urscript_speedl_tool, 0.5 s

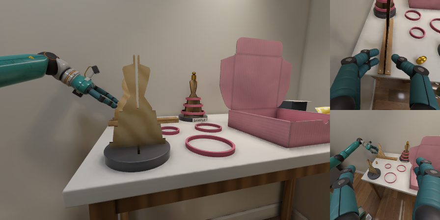R 220 -238 124, -55 29 78, 83 6 56, 126, tips 0 -75 146, 12 74 147, -12 74 147. L -199 49 520, 77 58 26, 30 3 -95, 26, tips 0 22 146, 12 -21 147, -12 -21 146. Base. Head 8 8. Camera 133, 0 14 99, 100 0 0

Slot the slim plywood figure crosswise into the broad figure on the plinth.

speedl(in_tool([0.000, 0.000, 0.000, 0.00, 0.00, 0.00]), a=5) # right
rq_move(0) # right
set_thumb([0.000, 0.000, 0.000]) # right
set_index([0.000, 0.000, 0.000]) # right
set_middle([0.000, 0.000, 0.000]) # right
speedl(in_tool([0.001, 0.000, 0.048, 0.01, 0.00, -0.01]), a=5) # left
rq_move(202) # left
set_thumb([0.000, 0.000, 0.000]) # left
set_index([0.000, 0.000, 0.000]) # left
set_middle([0.000, 0.000, 0.000]) # left
set_base([0.000, 0.000, 0.000])
set_head([0.00, 0.00])
